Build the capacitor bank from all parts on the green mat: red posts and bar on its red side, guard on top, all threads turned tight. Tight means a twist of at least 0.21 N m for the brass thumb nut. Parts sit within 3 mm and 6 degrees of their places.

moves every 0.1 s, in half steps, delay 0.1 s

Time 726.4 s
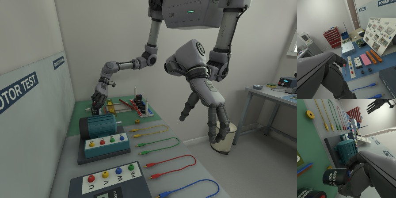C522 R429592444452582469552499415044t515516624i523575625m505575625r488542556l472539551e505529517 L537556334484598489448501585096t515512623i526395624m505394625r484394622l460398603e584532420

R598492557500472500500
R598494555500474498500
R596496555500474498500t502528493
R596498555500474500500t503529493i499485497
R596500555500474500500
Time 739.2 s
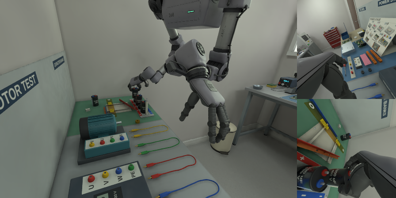C522 R477595524501582557400498505044t515517624i523576625m505576626r488543556l472540551e559511531 L537556334484598489448501585096t515512623i526395624m505394625r484394622l460398603e584532420

R506512507502514500500
R500512502502506500500
R498508500
hold
R500500500500500500500
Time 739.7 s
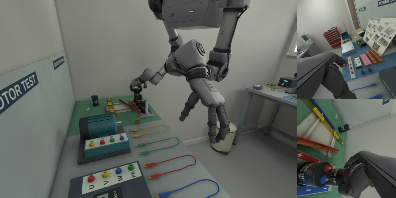C522 R478597526507582557401498515044t515517624i523576625m505576626r488543556l472540551e558513530 L537556334484598489448501585096t515512623i526395624m505394625r484394622l460398603e583532420

hold
hold
R500502498500500498500
R498508498498500498500
R498512498498500498500
R498514500
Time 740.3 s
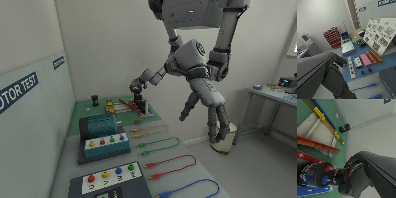C522 R478599526508582556401499515044t515517624i523576625m505576626r488543556l472540551e557514529 L537556334484598489448501585096t515512623i526395624m505394625r484394622l460398603e583532420

R500514498
R500512500
R500508500
R500504500
hold
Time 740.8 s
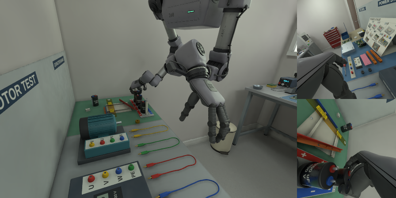C522 R478602526508582556401500515044t515518624i523576625m505576626r488543556l472540551e556515529 L537556334484598489448501585096t515512623i526395624m505394625r484394622l460398603e583532420

hold
hold
R500506500
R500512500
R498512500
R500510500
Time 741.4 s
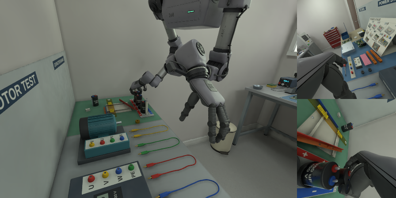C522 R478604526508582556401500515044t515517624i523576625m505576626r488543556l472540551e555516528 L537556334484598489448501585096t515512623i526395624m505394625r484394622l460398603e583532420

R500508500t501528492
hold
hold
hold
Rt502530492i499485497m500484495
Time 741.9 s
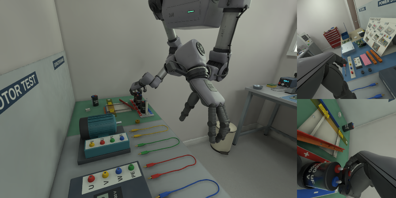C522 R478605526508582556401499515043t514518624i523576625m505576626r488543556l472540551e554516528 L537556334484598489448501585096t515512623i526395624m505394625r484394622l460398603e583532420

hold
R500502500t501515497i500492499m500492498
Rt501500500i500499500m500499500
Rt500499500i500501500m500501500
hold
Rt500501500i500501500m500501500
Rt500500499i500501500m500501500
Rt500496500i501505500m500505500
Rt501492500i501508500m500508500r500498505l500499504
